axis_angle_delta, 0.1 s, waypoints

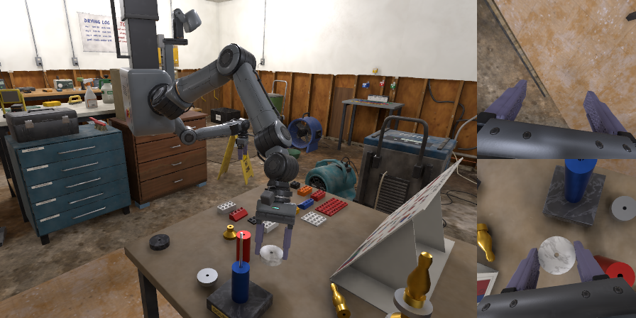R 118 -853 879, -29 -32 -90, -74 67 0, 56. L 607 205 724, 1 -1 -100, -71 -70 0, 94. Base. Camera -221 -1316 1323, 44 83 -34, 89 -46 1

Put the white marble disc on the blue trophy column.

right position: -2.7 -0.9 7.4; rotation: 0.03 -0.02 1.00 17.9; gripper: 4.6
left position: 0.0 0.0 0.1
base: 0.0 0.0 0.0
